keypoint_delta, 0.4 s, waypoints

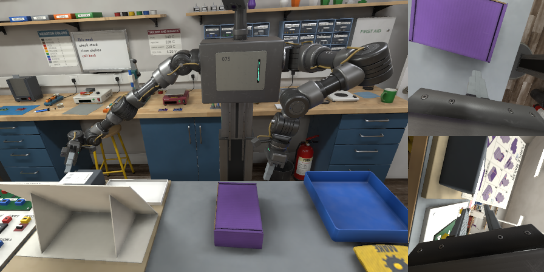R -626 570 833, 25 16 -96, 46 -89 -3, 36. L 206 541 679, -23 97 -7, 7 9 99, 0. Base. Camera 673, -2 47 88, 100 5 0

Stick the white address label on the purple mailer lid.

R507505472500500500500500500 L500500500 B500500500
